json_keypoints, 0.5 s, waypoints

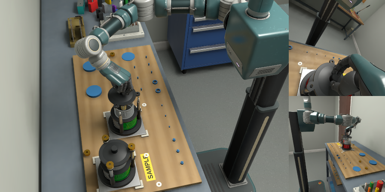R 526 -27 222, 1 1 -100, -88 48 0, 13, tips 15 32 124, 25 61 125, 7 60 125, -10 43 56, -22 42 51. Base. Camera 627 813 1088, -15 -67 -73, -97 22 0
{"arm": {"points": [524.7, -28.4, 341.6, 540.2, -35.4, 221.7, 510.8, -19.3, 221.6], "thumb": [15.4, 31.9, 124.2], "index": [24.9, 60.7, 125.2], "middle": [6.9, 60.0, 125.3], "ring": [-10.1, 43.4, 55.6], "little": [-21.9, 41.9, 50.6]}, "base": [0.0, 0.0, 0.000]}

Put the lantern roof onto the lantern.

{"arm": {"points": [521.7, -18.9, 332.9, 531.5, -21.9, 212.9, 512.8, -14.8, 212.9], "thumb": [16.9, 50.8, 117.8], "index": [22.2, 51.0, 122.0], "middle": [6.1, 50.3, 121.1], "ring": [-10.4, 42.8, 55.7], "little": [-21.5, 41.9, 50.5]}}
